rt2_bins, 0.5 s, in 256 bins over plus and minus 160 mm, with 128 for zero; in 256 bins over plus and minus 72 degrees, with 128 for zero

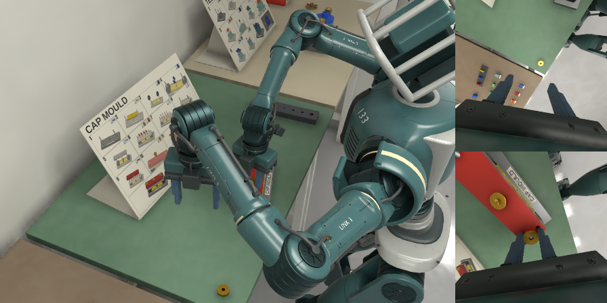R 357 103 104, 0 0 -100, -98 21 0, 27. L 379 379 302, 0 0 -100, -97 -25 0, 68. Base. Camera 61 967 1046, 29 -68 -68, -92 -40 1

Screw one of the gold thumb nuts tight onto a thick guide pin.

0 128 128 128 127 129 24 254 128 128 128 128 128 128 97 128 128 128
